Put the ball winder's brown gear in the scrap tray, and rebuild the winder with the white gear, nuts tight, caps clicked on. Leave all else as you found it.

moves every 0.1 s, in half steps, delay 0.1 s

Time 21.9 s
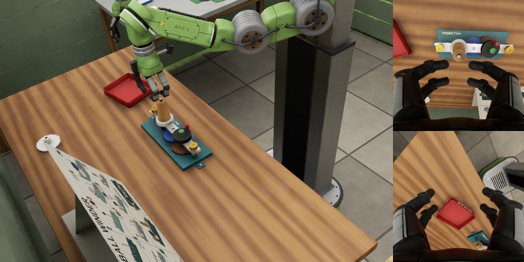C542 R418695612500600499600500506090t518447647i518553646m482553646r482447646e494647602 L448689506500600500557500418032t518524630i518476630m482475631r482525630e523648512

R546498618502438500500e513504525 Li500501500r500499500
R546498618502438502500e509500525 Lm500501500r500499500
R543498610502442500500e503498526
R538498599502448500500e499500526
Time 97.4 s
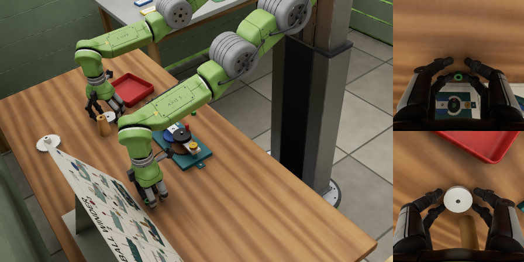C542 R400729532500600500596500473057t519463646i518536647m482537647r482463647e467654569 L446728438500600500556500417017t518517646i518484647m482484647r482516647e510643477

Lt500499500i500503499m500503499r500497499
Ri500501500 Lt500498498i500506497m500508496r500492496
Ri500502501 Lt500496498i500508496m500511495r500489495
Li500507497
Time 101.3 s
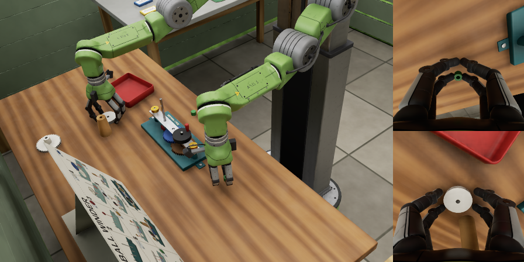C542 R400729532500600500596500474057t519463646i518537646m482537647r482464647e467654569 L494722447500600500484500599000t518510645i518495643m482486646r482514646e552656498

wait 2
Le500510500
Rr500499500
Re498500498 L502498500498500504500e504518502
L502496500499500508500
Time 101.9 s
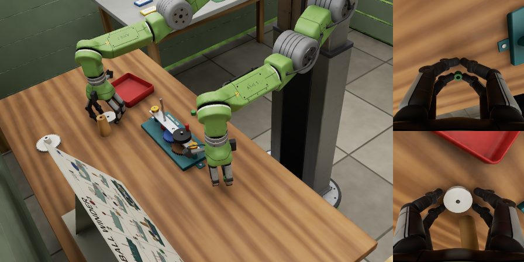C542 R400729532500600500596500474057t519463646i518537646m482537647r482464647e467654569 L494722447500600500484500599000t518510645i518495643m482486646r482514646e552658498

L504498502498500518500
L506496503495500529500
L508496503494500535500
Rm500499500 L508494503494500537500
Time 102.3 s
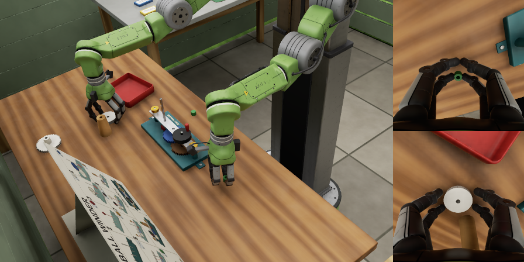C542 R399729532500600500596500474057t519463646i518537646m482537647r482463646e467654569 L495722447485599498484500599000t518510645i518495643m482486646r482514646e560661504

L508494501494500539500
L508496501494500539500
L510498503494500539500
L510498503494500539500
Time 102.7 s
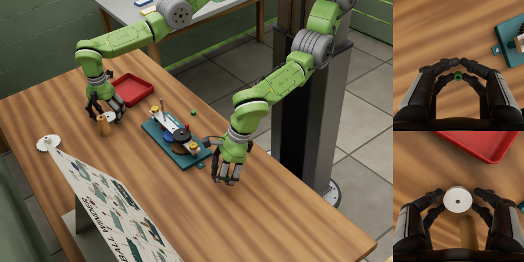C542 R400729532500600500596500474057t519463646i518537646m482536647r482463646e467654569 L495721447459591494484500599000t518510645i518495643m482486646r482514646e569664513

L510498503494500539500
L508498503492500539500
L500498502500500500500
L498500500
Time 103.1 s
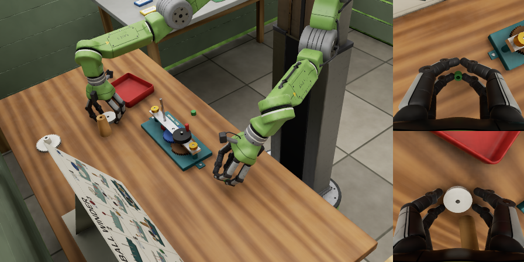C542 R400729532500600500596500474057t519463646i518537646m482536647r482463646e467654569 L496720447438578490484500599000t518510645i518495643m482486646r482514646e573666519

hold
Rm500501500
hold
Rr500501500
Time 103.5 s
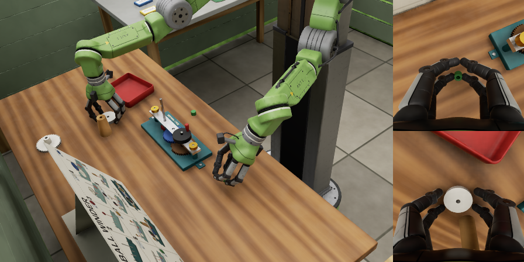C542 R400729532500600500596500474057t519463646i518537646m482536646r482463646e467654569 L496720447444583492485499599000t518510645i518495643m482486646r482514646e572665517

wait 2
L500498502500504500500
L502498502498512500500
L502498502498526500500
L502500502498540500500
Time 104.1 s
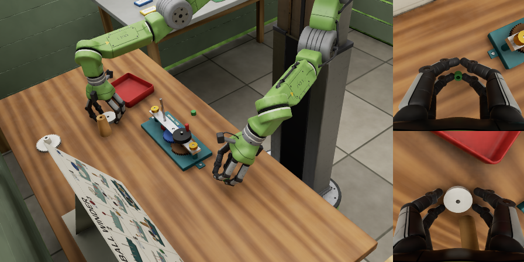C542 R400729532500600500596500474057t519463646i518537646m482537646r482463646e467654569 L496720447444583494490500600000t518510645i518495643m482486646r482514646e571666516

L500498502500550500500
L502498504500554502500
Rm500500501r500501501 L504496502503552508500
L506498501506544516500
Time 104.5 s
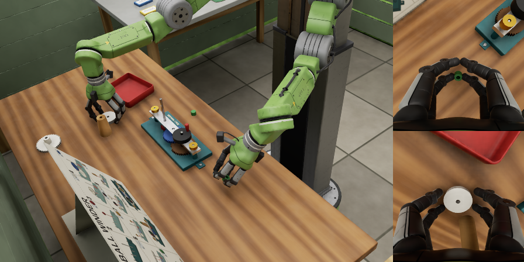C542 R400729532500600500596500474057t519463646i518537646m482537646r482464646e467654569 L496720448445582514525501597000t518510645i518495643m482486646r482514646e566665507

L508498499511532525500
L508498499513518533500
L508498497516508535500
L508500497518502534500
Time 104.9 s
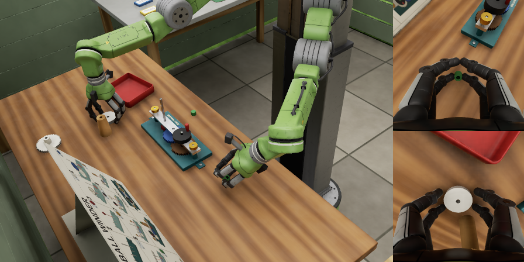C542 R400729532500600500596500474057t519463646i518537646m482537647r482464647e467654569 L497719448434569531543501590000t518510645i518495643m482486646r482514646e565666500

Rr500500499 L510502497518500534500
Rm500500499 L510502497518498534500
L508504497515500533500
L506506499513500527500
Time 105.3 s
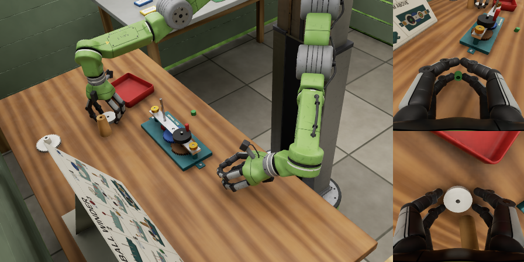C542 R400729532500600500596500474057t519463646i518537646m482536647r482464646e467654569 L498719448420547538543500590000t518510645i518495643m482486646r482514646e565667495

L504512500508500517500
L502518502
L502520502
L502518502
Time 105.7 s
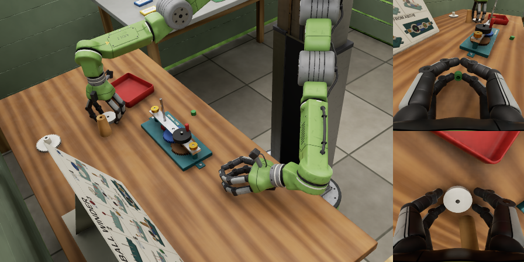C542 R400729532500600500596500474057t519463646i518537646m482536646r482464646e467654569 L498722447416536541544500590000t518510645i518495643m482486646r482514646e565668491

L502514502
Ri500499500 L500508502
hold
Ri500499501r500499501
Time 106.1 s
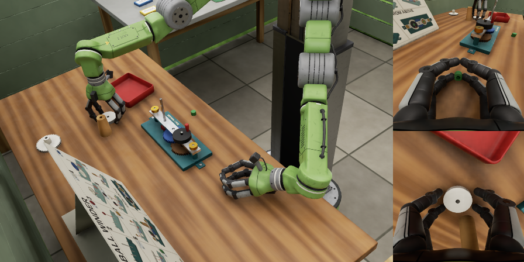C542 R400729532500600500596500474057t519463646i518537646m482536646r482464646e467654569 L499725447416536541544500590000t518510645i518495643m482486646r482514646e565669491

Lt500501500i500499500m500508497r500492497
L502498502500498500500t500506501i500492502m500501499r500499499
Lt500511502i500485503m500494500r500506500
Rr500499500 L500500502500500500500t500511502i500485503m500493500r500508500
Lm500492500r500508500
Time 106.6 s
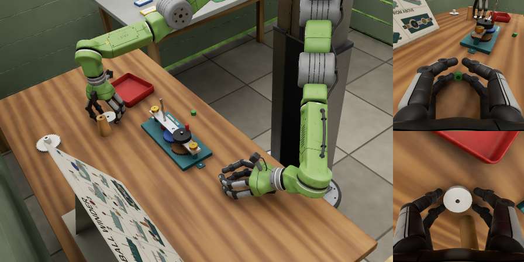C542 R400729532500600500596500474057t519463646i518536647m482536646r482464647e466654569 L499725447416536540543500590016t518517646i518486645m482483646r482517646e565669491

Lm500496500r500504500
hold
Ri500500499
L500490502
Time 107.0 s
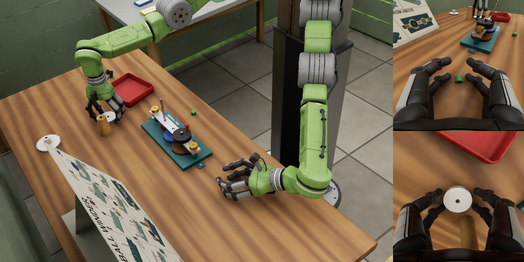C542 R400729532500600500596500474057t519463646i518536647m482536646r482463647e466654569 L499725447416536540543500590028t518522647i518479647m482478646r482522646e565669491

L500478502498500498500
L500470502495500490500
L498472504492500483500
L494478505487500475500
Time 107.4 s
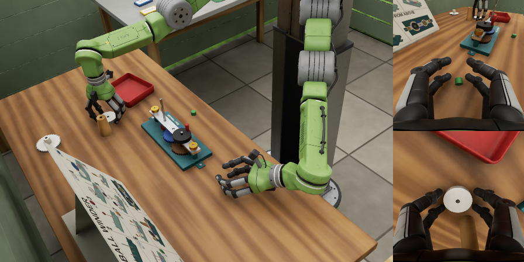C542 R400729532500600500596500474057t519463646i518536646m482536646r482464647e467654569 L499721447418541539543500590028t518522647i518479647m482478646r482522646e565668494

L493488507485502469500
L493494507484502465500
Rr500499499 L492498505484500463500
L494498505482500464500
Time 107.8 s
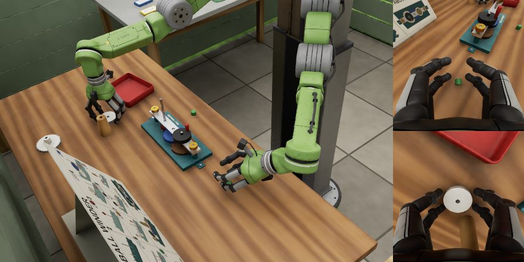C542 R400729532500600500596500474057t519463646i518536646m482536646r482464647e467654569 L497719448429562534544500590028t518522647i518479647m482478646r482522646e564666499

L494498505482500466500
L494498505482500466500
Rr500500501 L492500505482500466500
Ri500500501m500500501r500501501 L492500505482500464500
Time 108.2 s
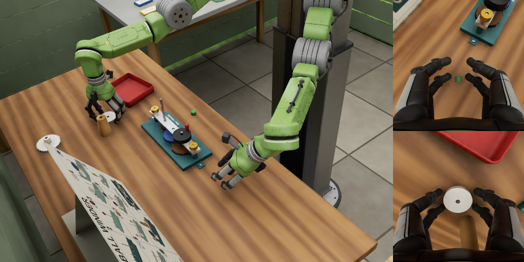C542 R400729532500600500596500474057t519463646i518536646m482536646r482463646e467654569 L496720449448581525543500590028t518522647i518479647m482478646r482522646e563664502

L494502505484500463500
L494502505484500465500
L494502505482500466500
L495502507482500466500
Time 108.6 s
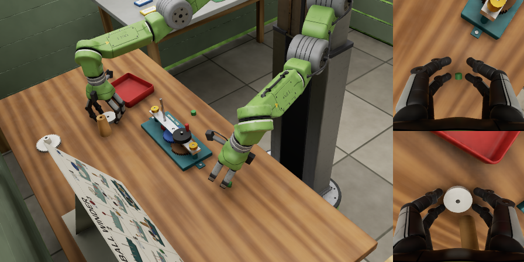C542 R400729532500600500596500474057t519463646i518536647m482536647r482464647e466654569 L495721449470594515543500590028t518522647i518479647m482478646r482522646e560662502

L494502505482500464500
L494502503485500467500
Ri500500499m500501500 L494502503487500473500
L498502504490500481500
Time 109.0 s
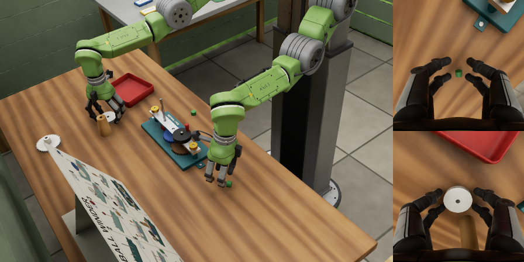C542 R400729532500600500596500474057t519463646i518536647m482536647r482464647e466654569 L495722449493600503543500590028t518522647i518479647m482478646r482522646e555661500

hold
L502500502498500496500
hold
Ri500500501m500500499r500499500
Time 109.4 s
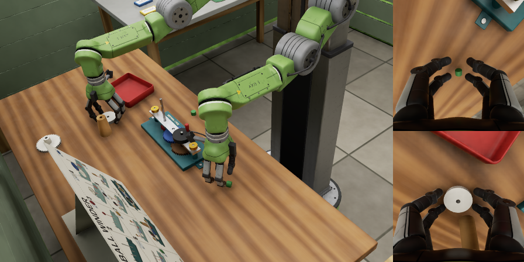C542 R400729532500600500596500474057t519463646i518536646m482537647r482464647e467654569 L495722449500600500543500590028t518522647i518479647m482478646r482522646e554660500

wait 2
L504502500500496500500
Rm500500501 L506506497500490500500
L506516499500488500500
Ri500501500 L504528500
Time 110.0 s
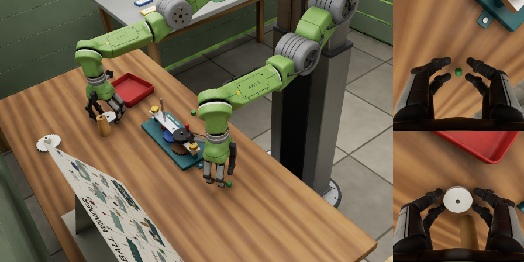C542 R400729532500600500596500474057t519463646i518536647m482537646r482464647e467654569 L495723449500600500540500591028t518522647i518479647m482478646r482522646e554660500

L502530502
L502520500t500499500
L500508500t500494500i500505500m500506500r500494500
Lm500510500r500490500
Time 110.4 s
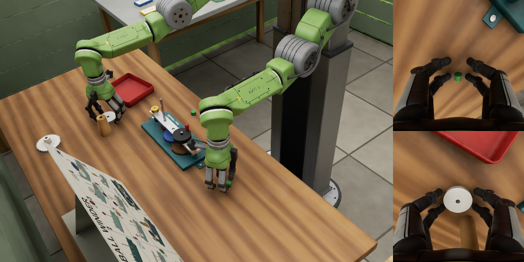C542 R400729532500600500596500474057t519463646i518536647m482537647r482464647e467654569 L496729449500600500538500593027t518522647i518479647m482478646r482522646e554662500

Lt500494500i500505500m500506500r500495500
L502500502t500494500i500505500m500505500r500495500
Li500505500m500499500r500500499
Rm500499500 Lt500498499i500503499m500505499r500495499
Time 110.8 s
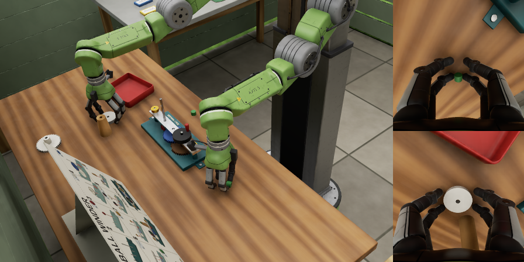C542 R400729532500600500596500474057t519463646i518537647m482537647r482464647e467654569 L495729449500600500538500593015t518515647i518484647m482484647r482516647e554662500

Lt500496498i500507497m500510497r500490497
Lt500496497i500507496m500511496r500489496
hold
Li500503499
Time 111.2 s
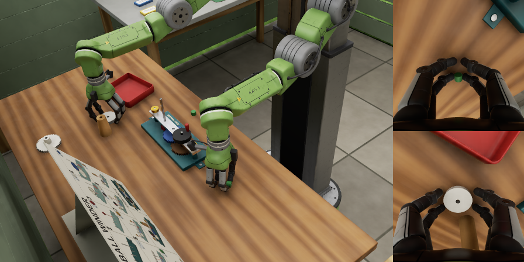C542 R400729532500600500596500474057t519463646i518537647m482537647r482463647e467654569 L496729449500600500538500593001t518509644i518492644m482485646r482515646e554662500

Li500501500
hold
L502494502
Rm500499499 L502484502
L500476500e498498498
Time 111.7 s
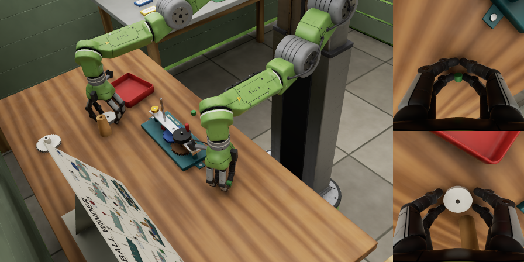C542 R400729532500600500596500474057t519463646i518537647m482537647r482464647e467654569 L496728449500600500538500593000t518509644i518493643m482485646r482514646e554662500

L500472500e498498498
L500478502
Rm500501501
L502498502
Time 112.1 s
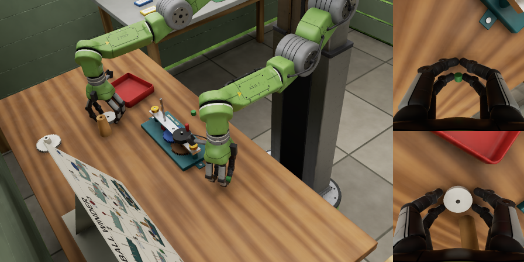C542 R400729532500600500596500474057t519463646i518537647m482536646r482464647e467654569 L495723449500600500538500593000t518509644i518493643m482485646r482514646e554661500

hold
Ri500500499
L500498500502504504500
L498498502503512508500
Ri500500501 L500498502508512515500
